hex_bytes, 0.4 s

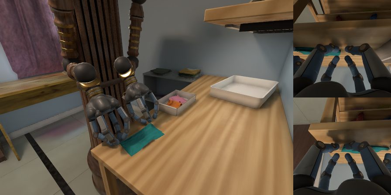R -124 344 411, 42 83 -38, 91 -39 14, 33, tips 0 -26 179, 26 0 179, 0 26 179, -26 0 179. L -2 344 551, 41 83 -37, 2 39 92, 33, tips 0 26 179, 26 0 179, 0 -26 179, -25 0 179. Base. Camera 1178, -1 40 92, 100 4 0

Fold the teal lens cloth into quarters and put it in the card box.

84A74F70E82083880AD688008008007F28038068008008008008008008428A47217A58627FFD5B800800800800800800800800800800800800800800800
